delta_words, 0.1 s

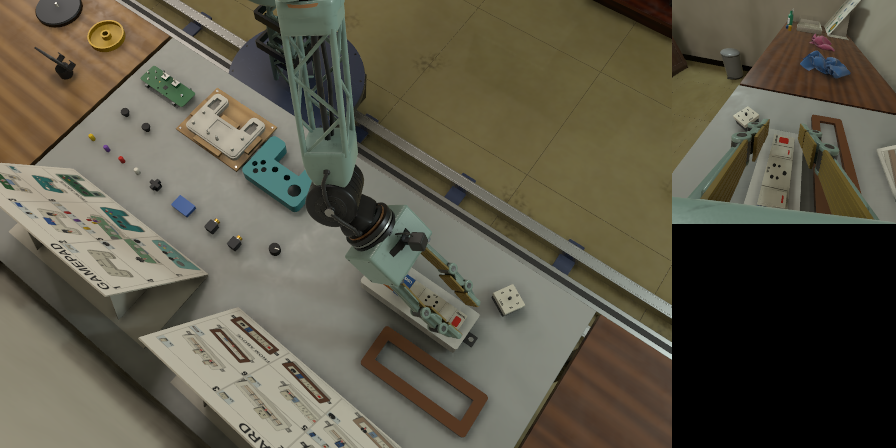R 192 1034 261, 65 63 -43, -55 0 -83, 59. Base. Camera 1124, -3 92 39, 100 3 0

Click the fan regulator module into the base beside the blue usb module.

R right 16 up 13 away 4 tipnear 1 ccw 12 open 5
